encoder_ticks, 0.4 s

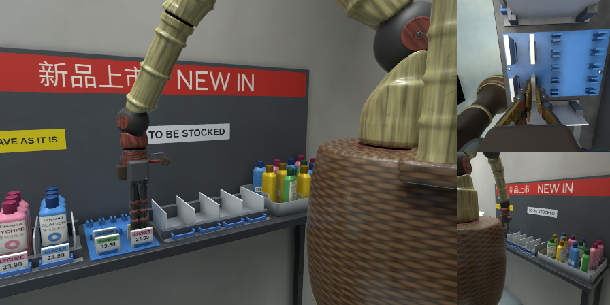R joints -15 40 38 71 0 31 -50, 637 166 45, 0 0 -100, 91 -41 0, 8. Torso joints 417. Base. Camera -35 662 368, 58 -80 -16, -81 -59 0
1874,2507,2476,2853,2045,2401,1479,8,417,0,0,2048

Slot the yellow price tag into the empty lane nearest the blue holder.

1874,2503,2475,2854,2046,2404,1479,0,417,0,0,2048
